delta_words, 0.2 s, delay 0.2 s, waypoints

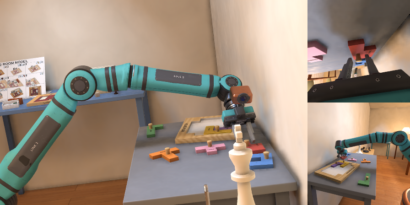R 254 516 1629, 9 70 -71, 99 0 12, 38. Camera 551, -3 20 98, 99 14 0

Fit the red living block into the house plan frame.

R down 2 near 1 tipaway 0 close 38
